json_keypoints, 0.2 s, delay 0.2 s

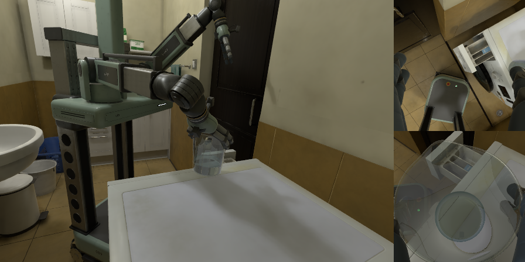R 575 -243 137, 5 73 -68, 100 -7 0, 115, tips 0 -68 147, 12 68 148, -12 61 147. L 520 147 423, 36 -2 -93, 24 -96 12, 126, tips 0 75 145, 12 -74 147, -12 -74 147. Camera 744 -829 350, -33 90 -29, 93 37 7
{"right": {"points": [568.4, -330.1, 219.3, 507.6, -237.9, 137.1, 642.3, -247.9, 137.1], "thumb": [0.0, -68.0, 147.0], "index": [11.5, 67.9, 148.1], "middle": [-11.5, 60.5, 147.5]}, "left": {"points": [477.1, 149.8, 534.5, 537.6, 76.5, 431.0, 503.1, 217.5, 414.1], "thumb": [0.0, 75.2, 145.4], "index": [11.5, -74.1, 146.5], "middle": [-11.5, -74.1, 146.5]}}

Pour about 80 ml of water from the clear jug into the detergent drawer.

{"right": {"points": [568.4, -330.4, 227.5, 515.1, -238.7, 145.2, 635.0, -247.8, 145.3], "thumb": [0.0, -50.7, 151.2], "index": [11.5, 51.7, 152.5], "middle": [-11.5, 35.6, 148.4]}, "left": {"points": [476.8, 149.8, 534.5, 537.4, 76.5, 431.0, 502.8, 217.5, 414.1]}}
